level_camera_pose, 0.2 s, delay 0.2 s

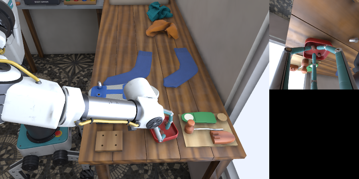R 119 688 479, 34 91 22, -6 -21 98, 25, tips 0 -19 199, 16 9 199, -16 10 199. Base. Camera 710, 1 70 72, 100 -1 0
R530672370534591522494479598025t500500500i500500500m500500500 B500500500

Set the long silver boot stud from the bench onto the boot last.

R530661370534591522494479598026t500499501
